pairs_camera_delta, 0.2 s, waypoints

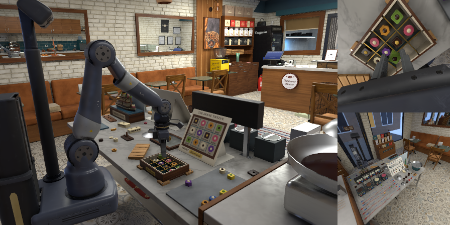R -25 187 1106, 4 96 26, 14 26 -96, 30. Base. Camera 561, -3 -96 -26

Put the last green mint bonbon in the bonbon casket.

position x=-62 y=+6 z=+32 rotation rx=+0.7 ry=+14.0 rz=+3.9 grip=-2 | base forward=+0 left=-1 turn_left=+0.0
